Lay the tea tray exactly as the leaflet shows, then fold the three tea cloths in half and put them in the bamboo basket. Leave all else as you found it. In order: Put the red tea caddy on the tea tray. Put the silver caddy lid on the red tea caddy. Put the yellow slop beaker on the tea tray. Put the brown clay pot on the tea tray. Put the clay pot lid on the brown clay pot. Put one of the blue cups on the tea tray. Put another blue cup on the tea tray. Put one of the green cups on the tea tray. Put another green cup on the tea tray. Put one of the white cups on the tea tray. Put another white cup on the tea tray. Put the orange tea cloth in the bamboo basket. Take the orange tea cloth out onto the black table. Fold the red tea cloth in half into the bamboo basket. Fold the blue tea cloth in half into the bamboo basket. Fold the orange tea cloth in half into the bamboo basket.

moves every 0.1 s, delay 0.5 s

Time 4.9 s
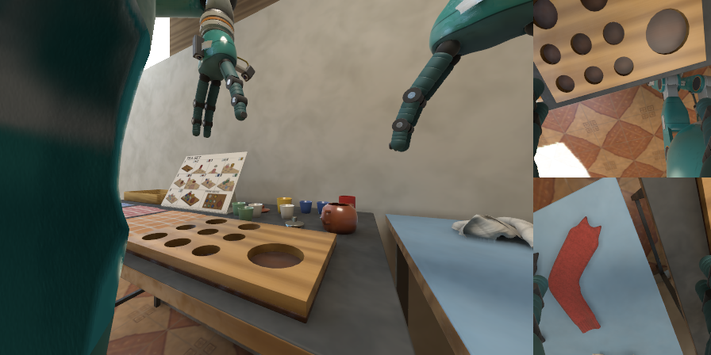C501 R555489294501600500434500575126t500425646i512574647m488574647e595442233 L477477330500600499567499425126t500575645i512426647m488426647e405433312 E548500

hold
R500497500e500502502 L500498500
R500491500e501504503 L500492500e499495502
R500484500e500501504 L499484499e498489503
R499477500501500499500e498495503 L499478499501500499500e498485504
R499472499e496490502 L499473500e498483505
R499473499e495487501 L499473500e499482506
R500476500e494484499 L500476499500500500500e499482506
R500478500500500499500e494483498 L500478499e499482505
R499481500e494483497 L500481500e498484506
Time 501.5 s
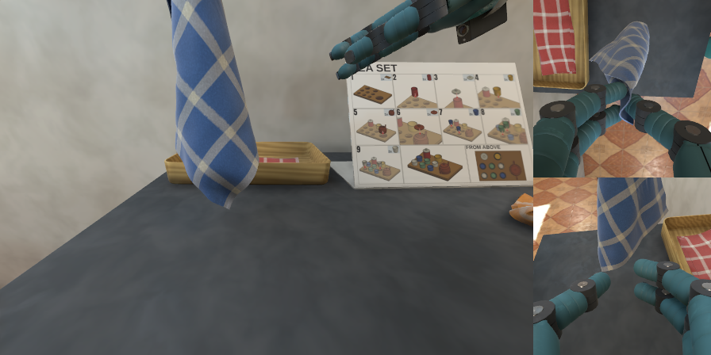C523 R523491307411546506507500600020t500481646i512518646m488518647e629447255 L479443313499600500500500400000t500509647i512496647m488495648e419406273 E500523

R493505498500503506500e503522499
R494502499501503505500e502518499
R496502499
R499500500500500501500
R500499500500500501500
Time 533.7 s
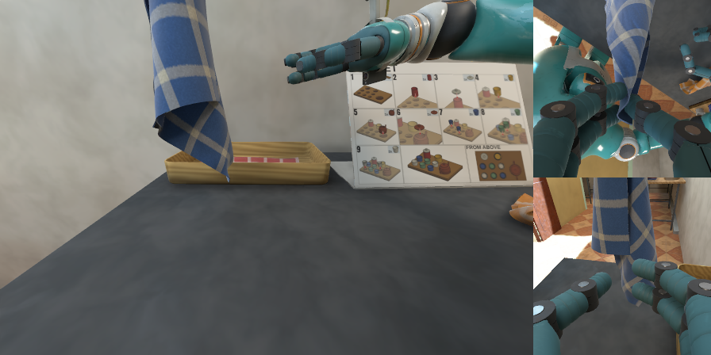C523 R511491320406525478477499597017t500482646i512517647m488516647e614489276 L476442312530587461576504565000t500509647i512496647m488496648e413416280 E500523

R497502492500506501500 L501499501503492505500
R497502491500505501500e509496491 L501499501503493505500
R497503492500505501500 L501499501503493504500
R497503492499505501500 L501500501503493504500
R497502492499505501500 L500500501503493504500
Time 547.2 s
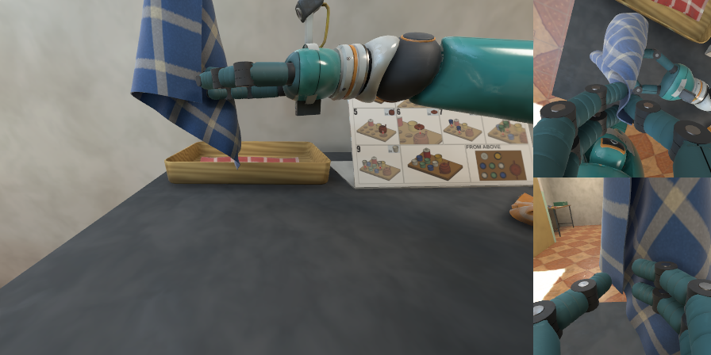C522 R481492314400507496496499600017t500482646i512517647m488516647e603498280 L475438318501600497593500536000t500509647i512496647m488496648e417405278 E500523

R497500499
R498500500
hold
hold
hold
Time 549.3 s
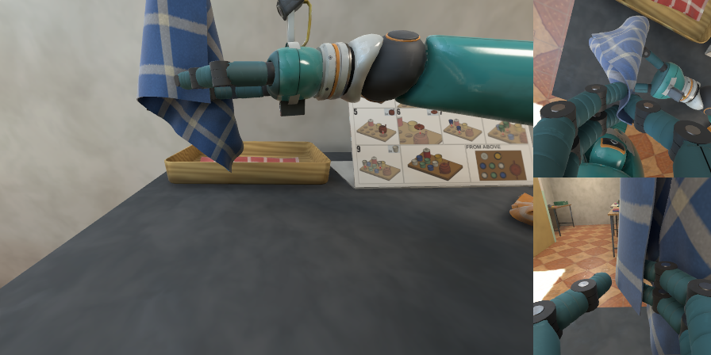C522 R476492312400507496496499600017t500482646i512517647m488516647e601498282 L475438318501600497593500536000t500509647i512496647m488496648e417405278 E500523

Rt500505500i500494500m500494500
Rt500505500i500494499m500493499
Rt500505500i500494500m500494500
Rt500505500i500494500m500494500
Rt500505500i500495500m500494500
Rt500505500i500494500m500494500
Rt500506499i500494499m500495499
Rt500503499i500497499m500496498
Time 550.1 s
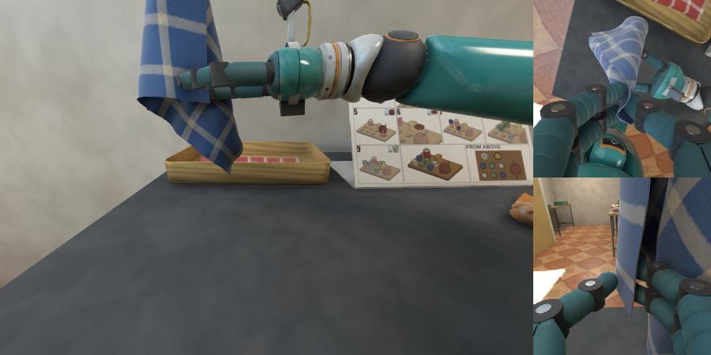C522 R476492312400507496496499600002t500489646i512509647m488507647e601498282 L475438318501600497593500536000t500509647i512496647m488496648e417405278 E500523

Rt500508497i500494497m500492497
Rt500512494i500491495m500489495
Rt500514493i500489495m500487494
Ri500489495
hold
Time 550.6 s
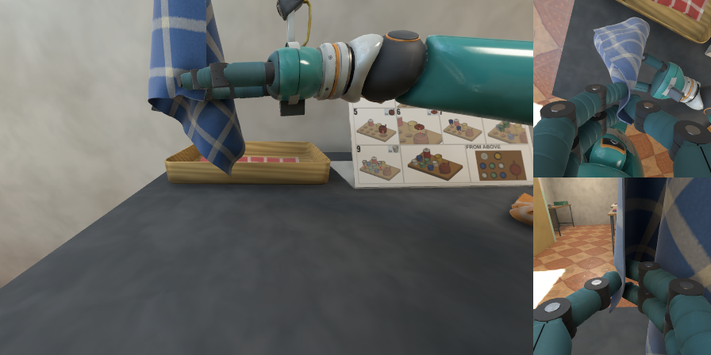C522 R476492312400507496496499600000t500492647i512505648m488505648e601498282 L475438318501600497593500536000t500509647i512496647m488496648e417405278 E500523

hold
hold
hold
hold
hold
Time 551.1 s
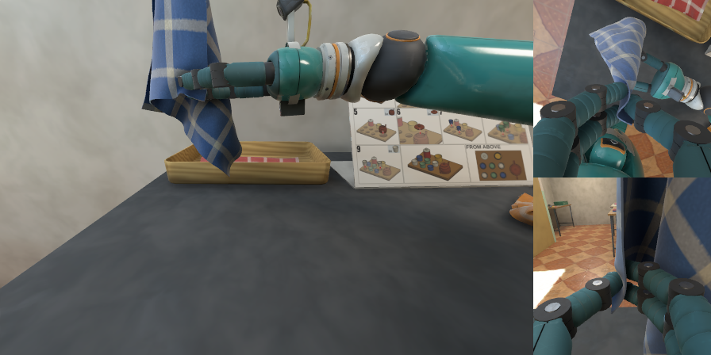C522 R476492312400507496496499600000t500493646i512504647m488504648e601498282 L475438318501600497593500536000t500509647i512496647m488496648e417405278 E500523

hold
hold
hold
hold
R502499500499499498500 L499500501498500499500
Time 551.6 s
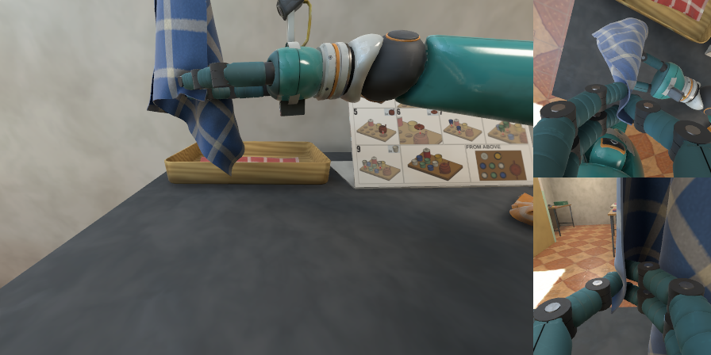C522 R476492312400507496496499600000t500493646i512504647m488504648e601498282 L475438318501600497593500536000t500509647i512496647m488496648e417405278 E500523

R504498500499499497500 L499500501497499499500
R506498501499500497500 L499500501497497499500
R507497501500500496500 L499500501497495499500
R508496502500500495500 L499500501497494498500
R508496502500500495500 L498500501496493498500
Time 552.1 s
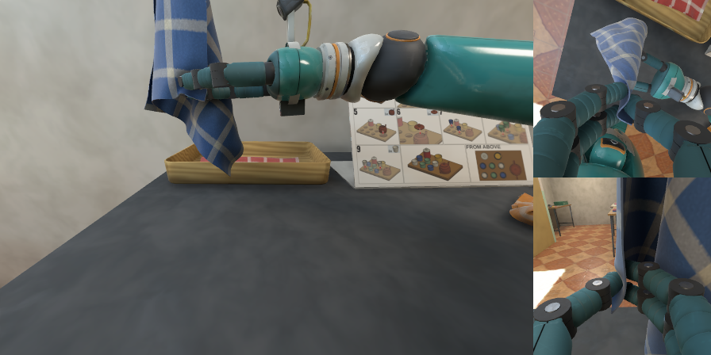C522 R476492312400508495495500600000t500493646i512504647m488504648e601497282 L475438318501600496593500536000t500509647i512496647m488496648e417406278 E500523

R509497501500500494500 L498500501496493498500
R510496501501500493500 L498500501496492498500
R511495502501500493500 L497500502495491497500
R511495503500500493500e507475501 L497501502495491497500
R511495502500500492500e506474501 L497501502495491497500
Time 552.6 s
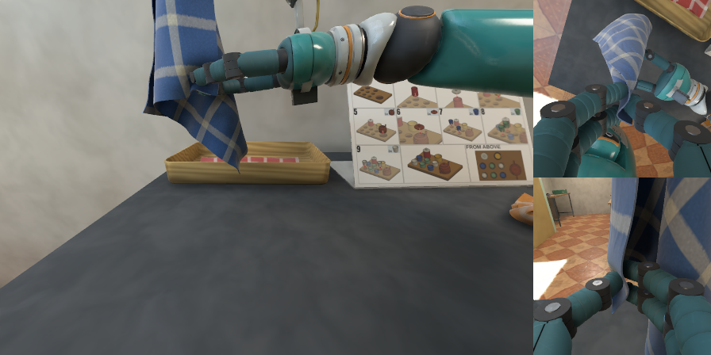C523 R483494312401516496496501600000t500493646i512504647m488504648e607493281 L476441316505599490590500544000t500509647i512496647m488496648e419410277 E500523

R512493502500500491500 L498500501495490496500
R512493503500500491500 L497501501494489495500e494501499
R512492503501500491500 L497501502494489495500
R513492503501500491500 L497501502495489495500
R513491503500500490500 L497501502495488494500
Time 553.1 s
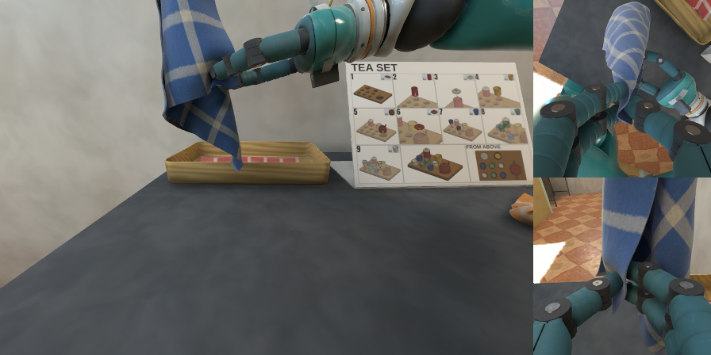C522 R486489314404529496496500600000t500493646i512504647m488504648e609477283 L473438319512598483581500559000t500509647i512496647m488496648e416408280 E500523

R512490503500500489500 L496501502495488494500
R512489503501500489500 L496502501495487494500
R512490503501500490500 L496502501495487493500
R511490503500500490500 L496502501495487493500
R511488503500500489500 L496502501495487492500
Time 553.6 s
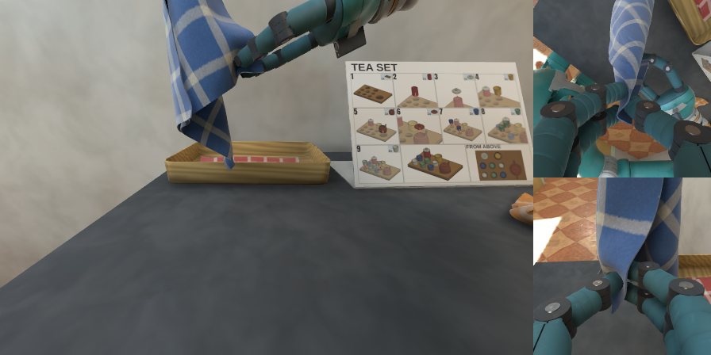C522 R494485316411546496496501600000t500493646i512504647m488504648e611465283 L472438320526594477566500575000t500509647i512496647m488496648e411410279 E500523

R511488503500500489500 L496502502496487492500
R510488503500500489500 L496502502497487492500
R510487504501501488500 L496503501497487492500
R509487503501500488500 L496503500497486492500
R508487503500500489500e490480503 L496503501498486492500
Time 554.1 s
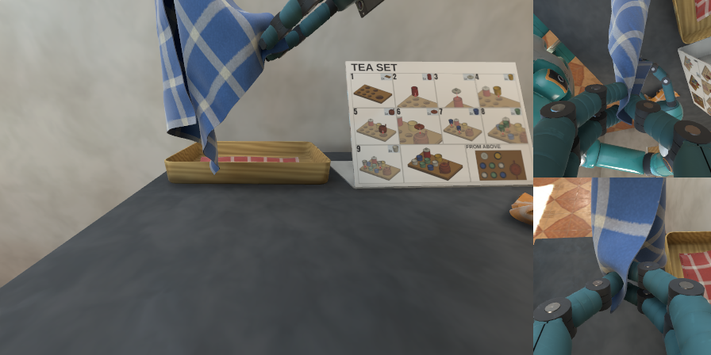C522 R501479318422563497497500600000t500493646i512504647m488504648e610454283 L470439320544587477546501589000t500509647i512496647m488496648e402414277 E500523

R507487503500500489500 L496503501498487491500
R507486503500500489500 L497503500499487491500
R507486503500500489500 L497504500499487491500
R506486503501500489500 L496503501499488492500
R505486503501501489500 L496503502500493492500
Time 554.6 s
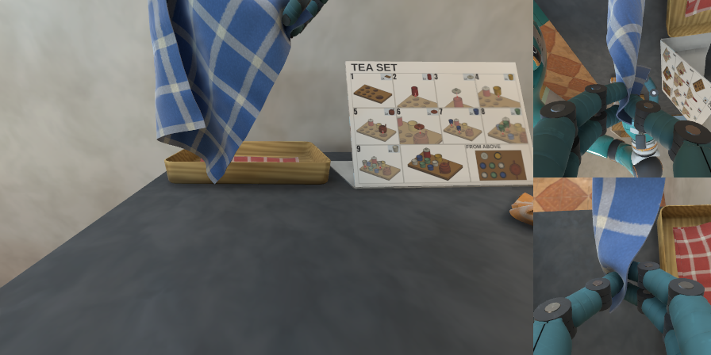C522 R506472320437578498497500600000t500493646i512504647m488503648e606444284 L468440321562578486521500598000t500509647i512496647m488496648e390418271 E500523

R505486503500501489500 L496504502500498492500
R504487503500500490500 L497504502500500492500
R503487503500500490500 L497504502500500492500
R503487503500500490500 L497504501500500492500e493506494
R502487503500500491500 L497503501500500493500
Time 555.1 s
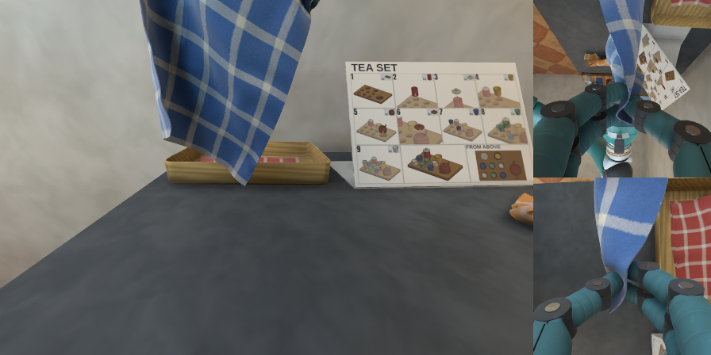C523 R513468320455589499498500600000t500493646i512504647m488503648e600439284 L469446320575566499500500600000t500509647i512496647m488496648e382427262 E500523

R502488503501500491500 L497503501500500493500
R501489503501500491500 L497504502500500493500
R500489502500500492500 L497504501500500494500
R500489502500500492500 L498503501500500494500
R501491502500500493500 L498503501500500494500
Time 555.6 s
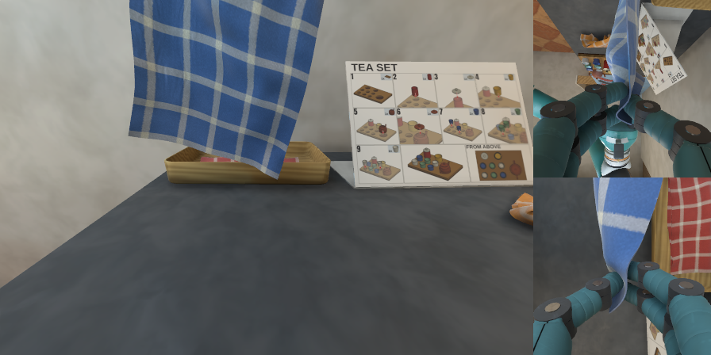C522 R513457323472596499498501600000t500493646i512504647m488503648e589428289 L465444323584554500500501600000t500509647i512496647m488496648e376427261 E500523

R501491502500500493500 L498503501500500495500
R500492502500500494500e487487497 L498503501501500495500
R499492501501500495500e488486496 L498503501500500495500
R500493501501500495500e489488496 L499502501500500496500
R500494501500500495500e490490496 L499502501500500497500
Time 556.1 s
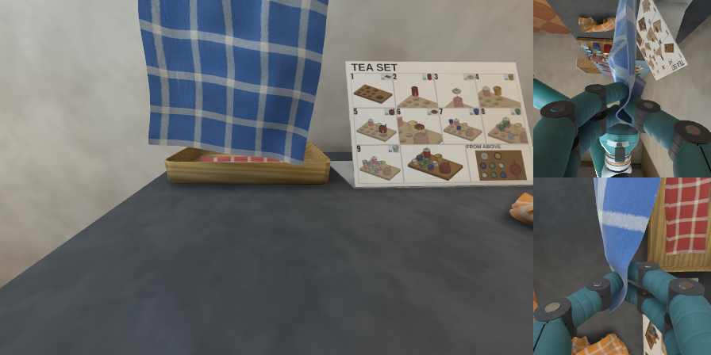C522 R514451324487599499498501600000t500493646i512504647m488503648e580422290 L464446323590543500500501600000t500509647i512496647m488496648e374431259 E500523

R500495501500500496500e491491497 L499502500500500497500
R500496501500500497500e494494497
Re497497498 L500501500500500499500
hold
hold
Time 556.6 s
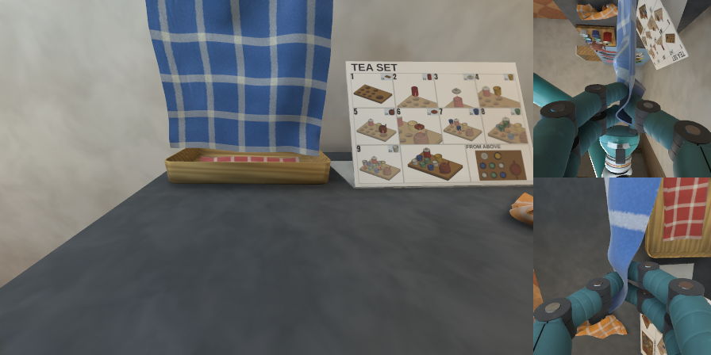C522 R514447325498600500499500600000t500493646i512504647m488503648e574416288 L463447324593536500500500600000t500509647i512496647m488496648e372433259 E500523

L500500500
hold
hold
hold
hold
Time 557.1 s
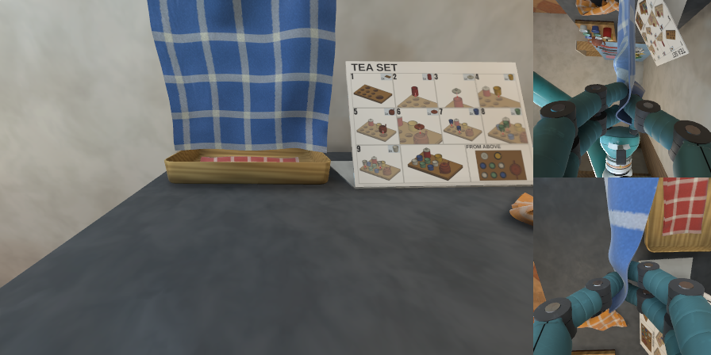C522 R514446326500600500499500600000t500493646i512504647m488503648e572414287 L463447324594534500500500600000t500509647i512496647m488496648e372434258 E500523

hold
hold
hold
hold
hold
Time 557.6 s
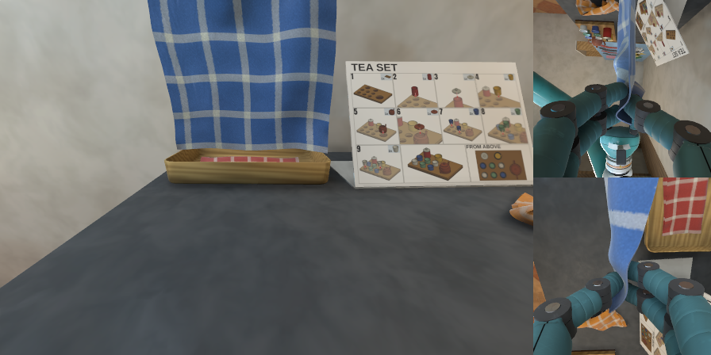C522 R514446326500600500499500600000t500493646i512504647m488503648e572414287 L463447324594534500500500600000t500509647i512496647m488496648e372434258 E500523

hold
hold
R500500502 L500500502
R500500504 L500501504
R500501506 L499501505500499500500
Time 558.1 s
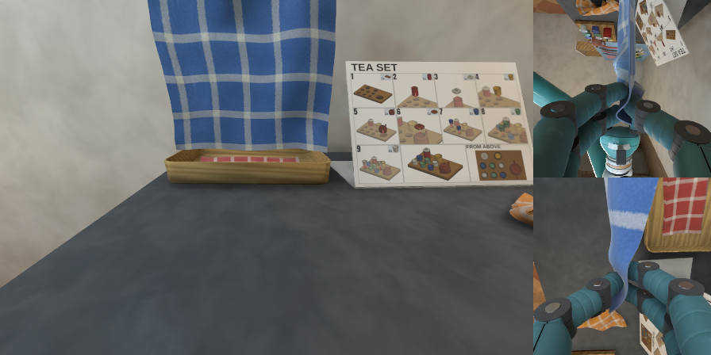C522 R514446326500600500499500600000t500493646i512504647m488503648e572414287 L463447324594534500500500600000t500509647i512496647m488496648e372434258 E500523

R500502506 L499501506
R500501506 L499501507
R500501508 L500501508500499500500
R500501509 L500501509
R500502509 L499502509500499500500
R500502510 L499502509500499500500
R499502511 L499501511
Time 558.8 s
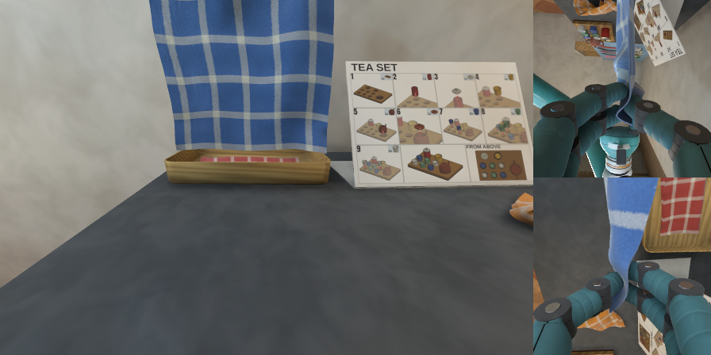C522 R514447328500600499498501600000t500493646i512504647m488503648e570415288 L463448327594534501499500600000t500509647i512496647m488496648e373434260 E500523

R499502511 L500501512500499500500
R500502512500501500500 L500502512500498500500
R500502513 L499502512
R500502513 L499502513500498500500
R500502514 L499503514
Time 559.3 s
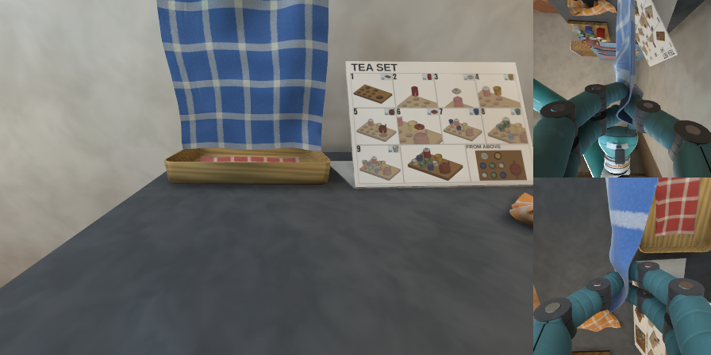C522 R514447333500600499498501600000t500493646i512504647m488503648e567416289 L462448332594534502497500600000t500509647i512496647m488496648e375434263 E500523

R500502515501500500500 L499503514500499500500
R499503515 L499502514501498500500
R499503515 L499502515e507498508
R499503515 L499503515500498500500
R499504514 L499504515500498500500
